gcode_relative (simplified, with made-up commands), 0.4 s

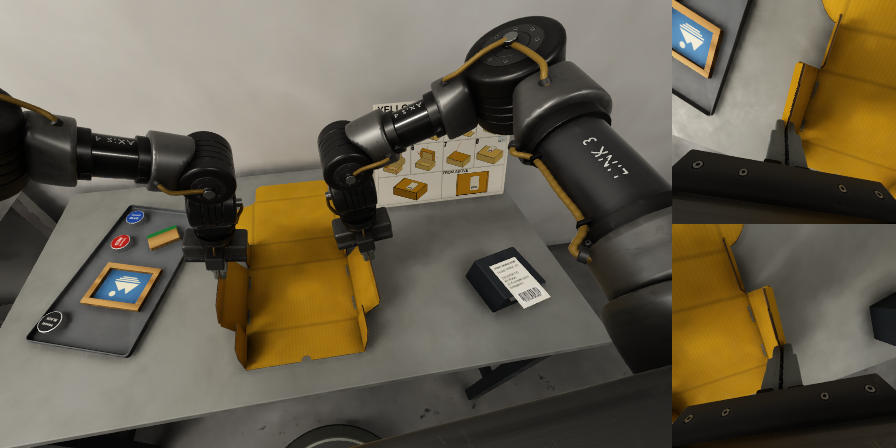R 492 -165 137, -2 -21 -98, -6 -98 21, 2. L 510 156 139, 1 21 -98, -5 -98 -21, 2. Base. Head -12 50. Camera 126 -16 709, 63 -13 -77, -20 -98 0

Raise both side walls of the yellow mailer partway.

T1 G91 G1 X0.2 Y12.6 Z5.1 A-0.7 B0.3 C0.0 S1.2
T2 G91 G1 X-0.7 Y-12.0 Z5.1 A0.4 B0.0 C0.0 S0.0
